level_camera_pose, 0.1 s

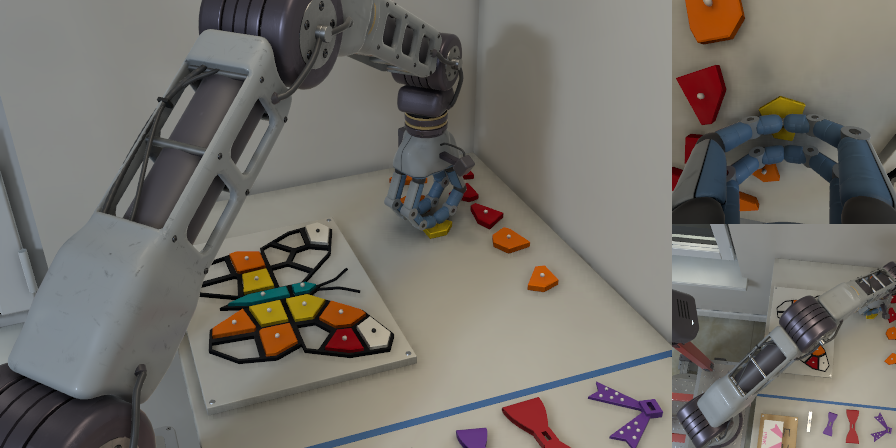R 100 660 1072, 0 100 0, -80 0 -61, 0, tips 18 -9 130, 18 8 130, -18 6 129, -18 -7 130. Base. Camera 1468, -3 52 85, 100 5 0
R525665518500600500420500439000t500500500i500500500m500500500r500500500 B500500500

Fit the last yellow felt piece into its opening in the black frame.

R524661518500600500420500439000t500503498i500494497m500495498r500505498
